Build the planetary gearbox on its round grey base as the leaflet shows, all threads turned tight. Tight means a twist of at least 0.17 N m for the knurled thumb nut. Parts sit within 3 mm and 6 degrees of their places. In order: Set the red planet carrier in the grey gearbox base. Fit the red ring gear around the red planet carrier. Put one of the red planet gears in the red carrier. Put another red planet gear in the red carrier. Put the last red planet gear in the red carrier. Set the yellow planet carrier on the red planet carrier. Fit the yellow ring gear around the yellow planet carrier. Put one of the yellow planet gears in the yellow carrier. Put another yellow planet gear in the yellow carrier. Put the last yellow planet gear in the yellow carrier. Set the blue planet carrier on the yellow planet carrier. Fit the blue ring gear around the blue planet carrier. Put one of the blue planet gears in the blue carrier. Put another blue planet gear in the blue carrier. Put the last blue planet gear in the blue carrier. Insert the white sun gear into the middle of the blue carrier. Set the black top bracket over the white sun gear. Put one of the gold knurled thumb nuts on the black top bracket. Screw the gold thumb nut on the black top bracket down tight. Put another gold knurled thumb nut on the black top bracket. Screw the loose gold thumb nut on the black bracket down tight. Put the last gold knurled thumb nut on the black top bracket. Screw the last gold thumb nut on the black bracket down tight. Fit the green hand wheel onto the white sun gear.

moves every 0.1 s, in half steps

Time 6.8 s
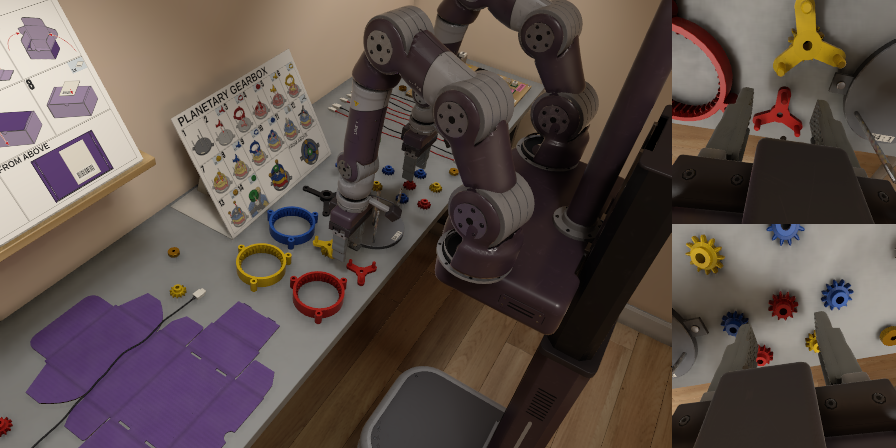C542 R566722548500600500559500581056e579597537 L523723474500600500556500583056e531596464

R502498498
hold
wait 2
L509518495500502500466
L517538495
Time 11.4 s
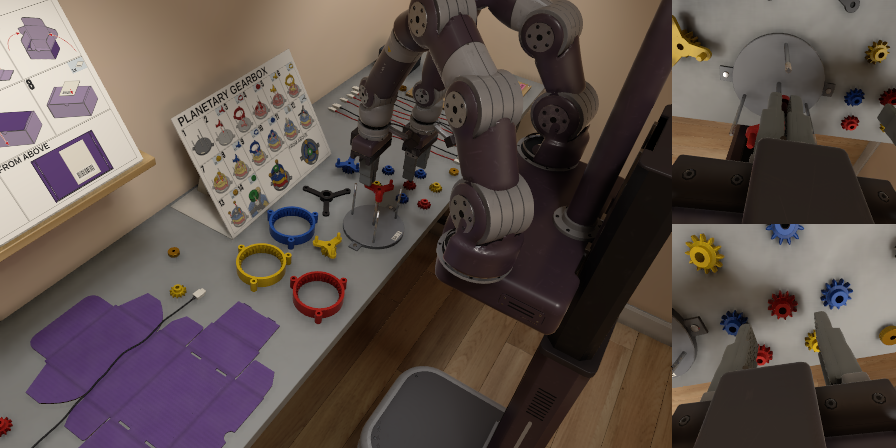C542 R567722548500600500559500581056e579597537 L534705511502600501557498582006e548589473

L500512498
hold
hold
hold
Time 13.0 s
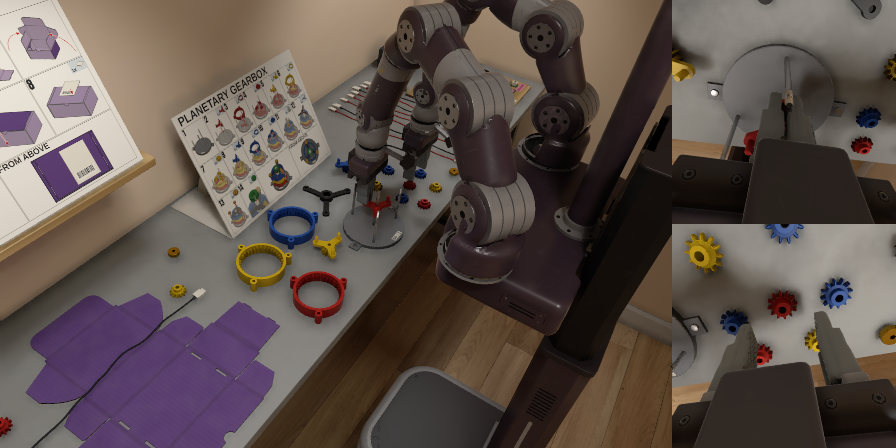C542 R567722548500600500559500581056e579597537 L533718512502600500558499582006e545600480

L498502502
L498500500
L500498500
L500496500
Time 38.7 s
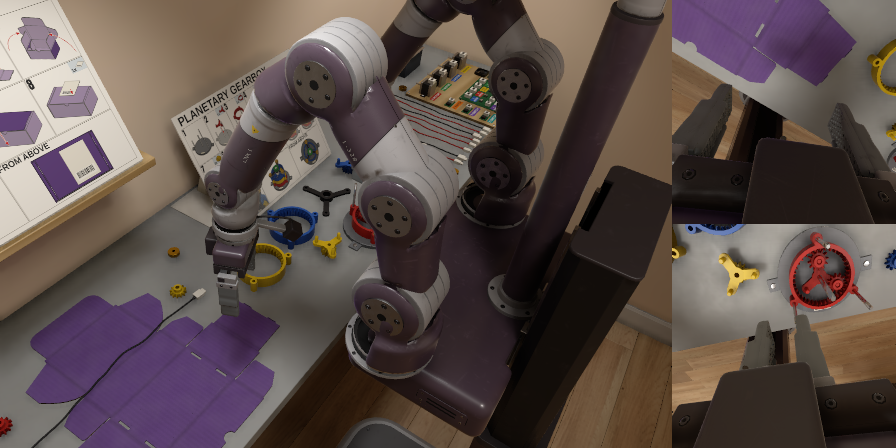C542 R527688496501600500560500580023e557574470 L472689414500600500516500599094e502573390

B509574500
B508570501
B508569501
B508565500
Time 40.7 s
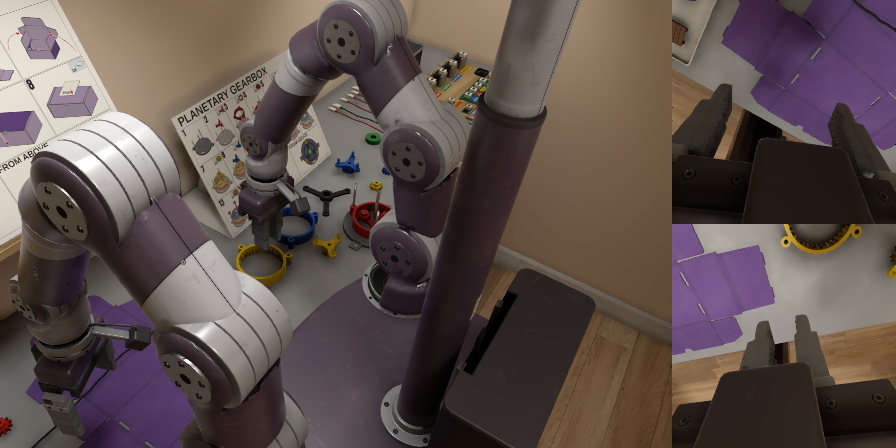C542 R481688444501600500560500580023e513574421 L426689361500600500516500599094e458573341

L490512500500504500462
L473530502500508500500
L455552503500512500500
L441568503500516500500
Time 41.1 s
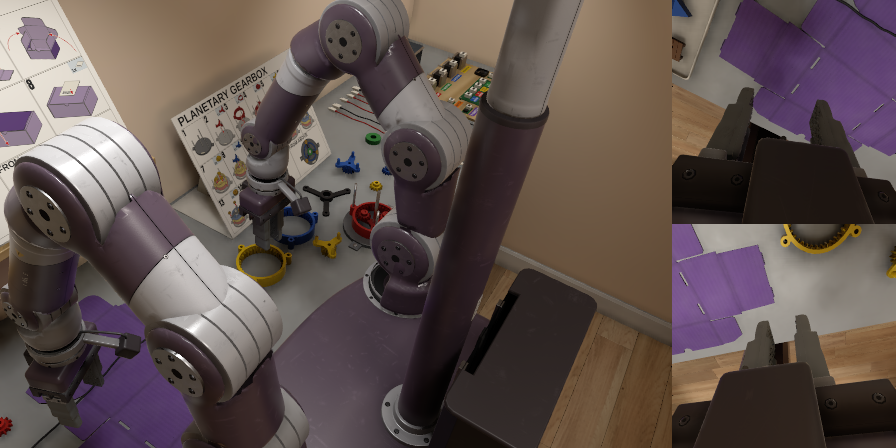C542 R481688444500600500560500580023e513574421 L421695362500600500521500598056e451577344

L430578505500518502500
L426584505500520502500
L430580505500520502500
L439570505502518502500
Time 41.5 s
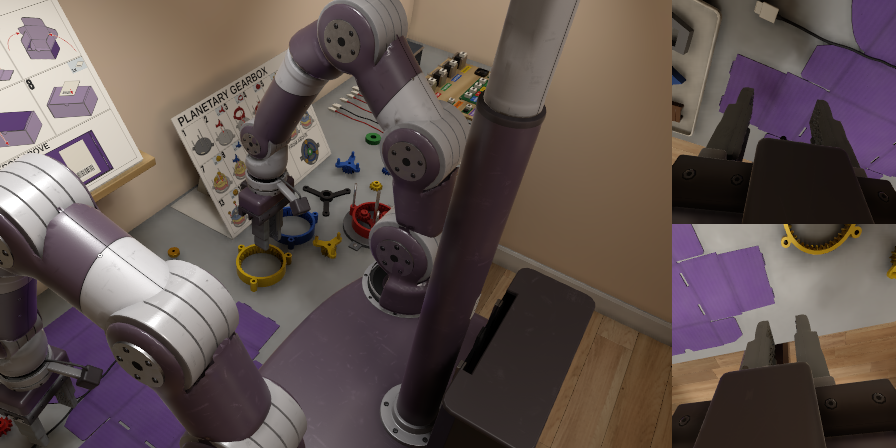C542 R481688444500600500560500580023e513574421 L408710363501600500532500595056e434592349

L451554503502514502500
L463538502501510504500
L460518512504506513500
L448504520510502526500
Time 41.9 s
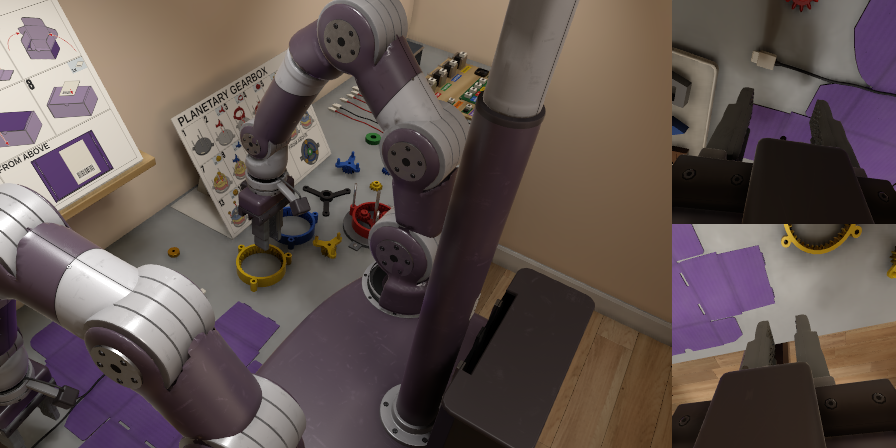C542 R481688444500600500560500580023e513574421 L397721365498600501541500591056e427601350

L430498532517500537500
L420496536520500543500
L426494533518500541500
L444494524513500532500
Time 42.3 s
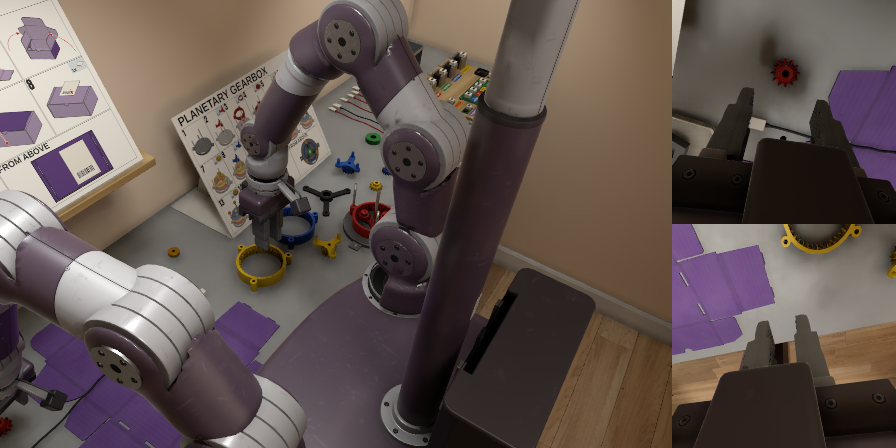C542 R481688444501600500560500580023e513574421 L381721372472595513541500591056e426603351

L470494514507500519500
L489496504
hold
hold
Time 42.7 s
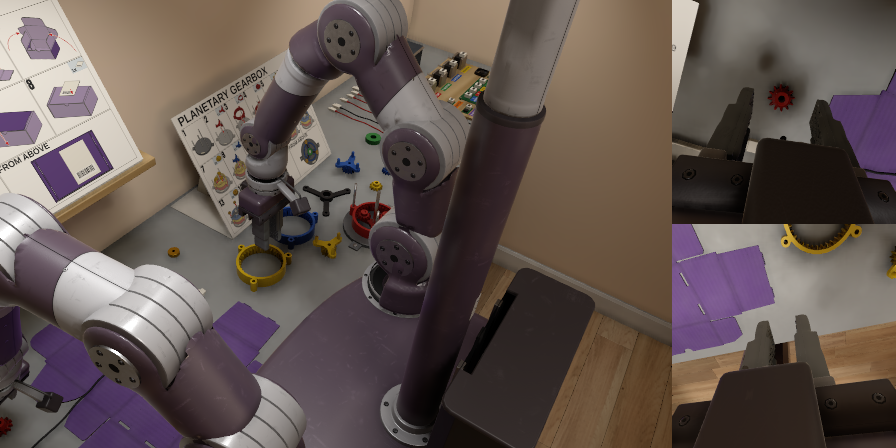C542 R481688444501600500560500580023e513574421 L377720373464592516541500591056e426604351

L496514501502500500475
L491530505
L493538505500502498500
L495536503
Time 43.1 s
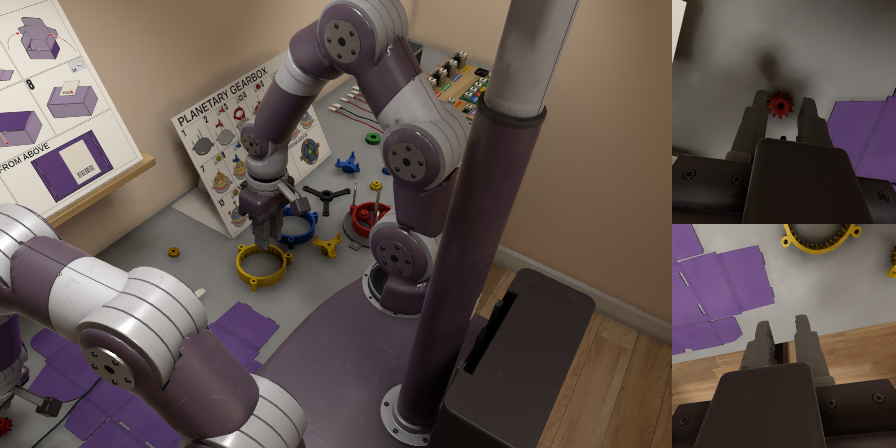C542 R481688444501600500560500580023e513574421 L376726374465592517542500591031e424609352

L500530500
L502524498
L502514498
L500504500500500502478
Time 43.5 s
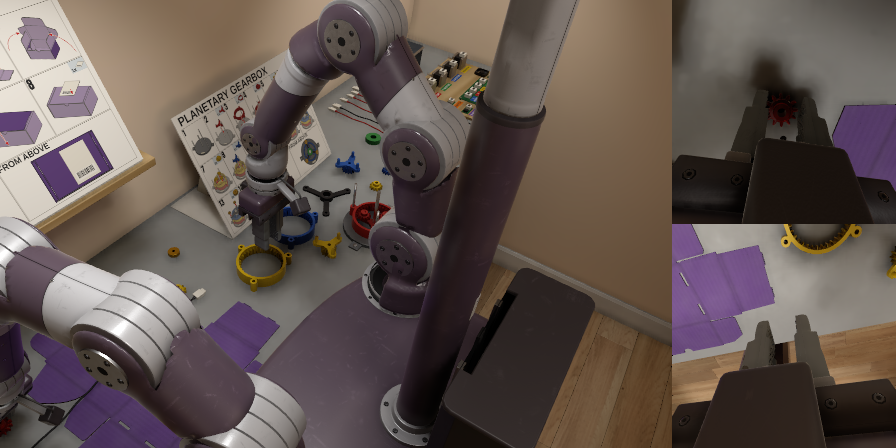C542 R481688444500600500560500580023e513574421 L376731374465592517542500591031e422614353

hold
hold
hold
L505494497
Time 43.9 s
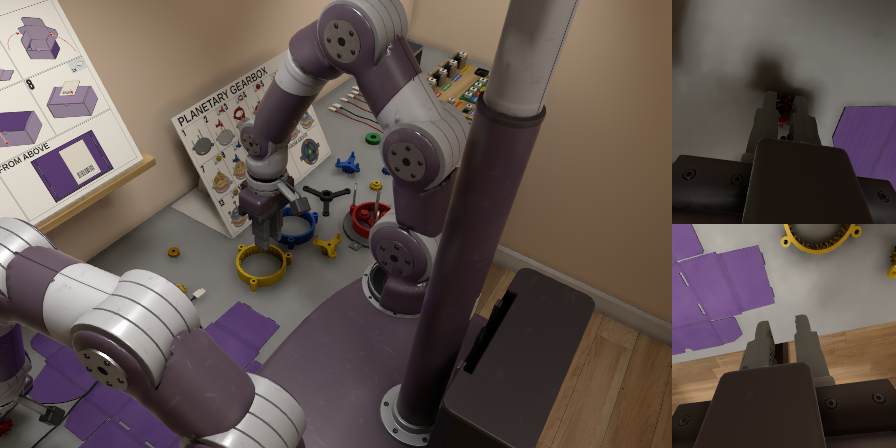C542 R481688444501600500560500580023e513574421 L376731375464592517542500591015e422614353

L513480494
L526462490
L541444484
L554440476
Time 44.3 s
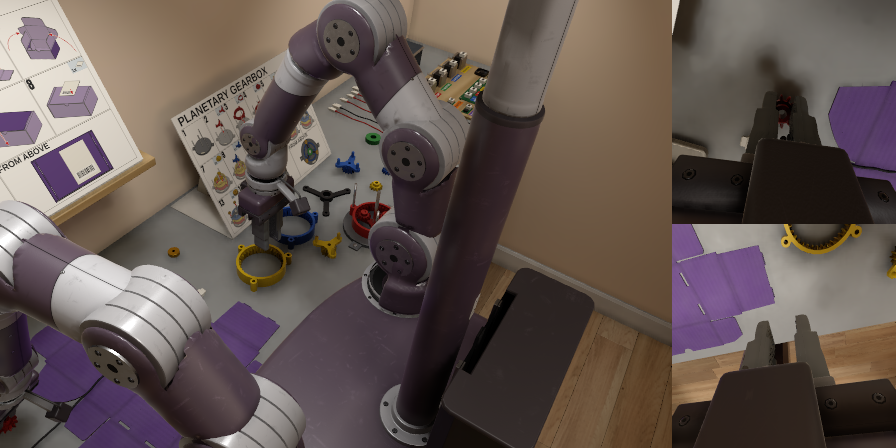C542 R481688444501600500560500580023e513574421 L381723372464592517542500591015e425607351

L565462472
L569494470500500498500
L567528472
L561548473
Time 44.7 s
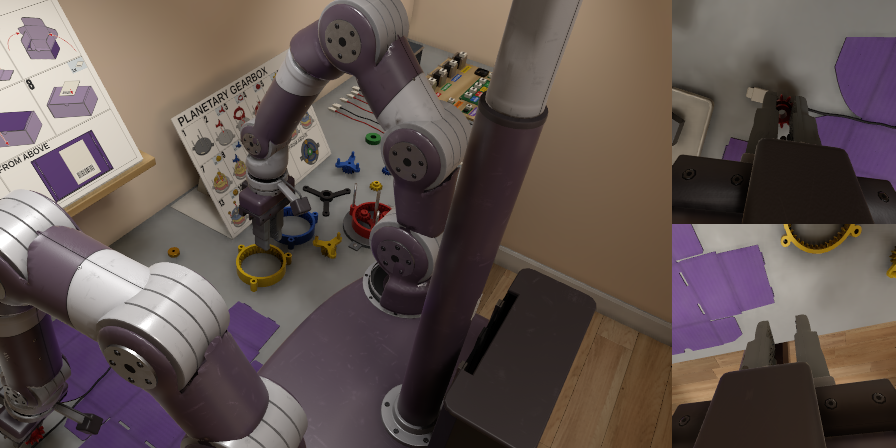C542 R481688444501600500560500580023e513574421 L393722367464592517542500591015e430601349

L545552481
L528542488
L513524494
L505508497500500500518
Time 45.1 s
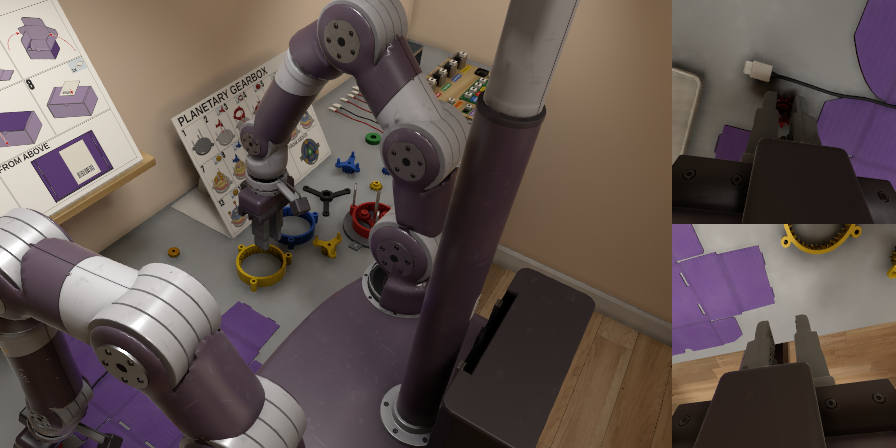C542 R481688444501600500560500580023e513574421 L400731364465592517542500591015e428608350

hold
hold
hold
L502494500
L502480500
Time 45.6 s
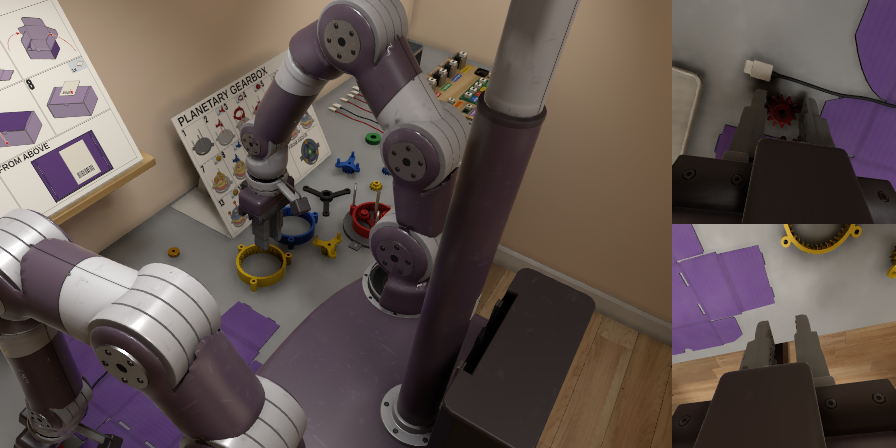C542 R481688444501600500560500580023e513574421 L400731364465592517542500591033e428608350

L502466500498500498500
L502462500494500487500
L502466500490500476523
L500476498490500474500
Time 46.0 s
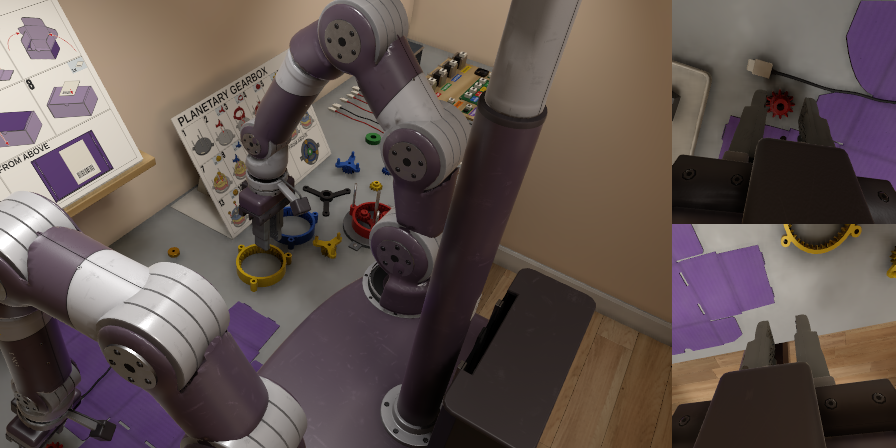C542 R481688444501600500560500580023e513574421 L400724364473595513542500591044e430601349

Re500502500 L500486498491500480500e487484504
L498490498492498485500
L501494496492498485500
L503496496492500485500
